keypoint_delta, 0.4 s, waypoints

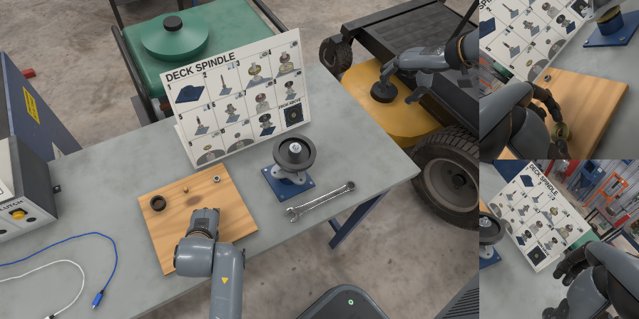R 365 537 515, 0 100 1, -73 -1 69, 44, tips 17 17 123, 26 77 125, 6 77 125, -13 40 67. L -82 793 261, 0 100 3, 3 3 -100, 13, tips 17 -25 108, 26 -65 109, 6 -44 68, -13 -42 61. Base. Camera 822, -1 85 52, 100 1 0

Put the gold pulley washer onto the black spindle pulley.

R500500500497500503503500497t500500500i500499500m500500500r500500500 L591402578497501506506501497t501499499i500505498m500500501r500500500 B500500500
